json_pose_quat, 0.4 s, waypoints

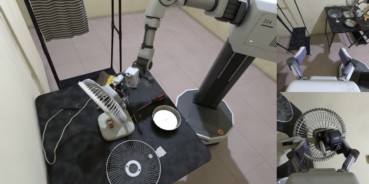R 645 -611 976, 97 -23 -3, -2 -24 97, 96. L 544 275 1061, 51 -69 -51, -81 -58 -2, 96. Camera 1068 -445 1533, -63 -12 -77, -30 95 10
{"right": {"position": [0.645, -0.611, 0.976], "rotation": [0.489, 0.612, 0.377, 0.495], "gripper": 0.096}, "left": {"position": [0.544, 0.275, 1.061], "rotation": [0.217, 0.771, -0.400, 0.445], "gripper": 0.096}}

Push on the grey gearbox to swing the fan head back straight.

{"right": {"position": [0.646, -0.610, 0.970], "rotation": [0.511, 0.628, 0.361, 0.463]}, "left": {"position": [0.545, 0.274, 1.060], "rotation": [0.217, 0.771, -0.401, 0.444]}}
